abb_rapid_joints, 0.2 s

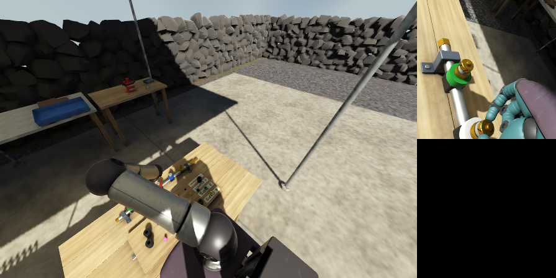R joints -24 68 -35 97 112 52 -131, 567 73 51, 0 0 -100, 68 73 0, 10, tips 18 29 107, 18 63 108, 7 45 63, -10 43 57, -22 42 51. Torso joints 846. Base. Camera 1 94 886, 51 -53 -68, -72 -69 0
MoveAbsJ [-24.0,68.1,-34.7,96.9,112.0,52.1,-131.1], vmax, fine, tool0;
g_MoveTo 10.0;
Set_thumb [17.8,29.4,106.6];
Set_index [17.9,63.5,108.4];
Set_middle [6.5,45.2,62.9];
Set_ring [-10.4,42.6,56.9];
Set_little [-21.9,41.8,50.9];
Set_torso [846.4];
Set_base [0.0,0.0,0.0];

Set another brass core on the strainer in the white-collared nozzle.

MoveAbsJ [-24.1,67.2,-35.0,97.4,111.3,52.2,-130.6], vmax, fine, tool0;
g_MoveTo 19.7;
Set_thumb [16.8,20.4,106.6];
Set_index [16.9,72.5,107.4];
Set_middle [6.5,44.2,67.9];
Set_ring [-10.4,40.6,60.0];
Set_little [-21.9,40.8,52.0];
Set_base [-0.2,0.2,0.0];
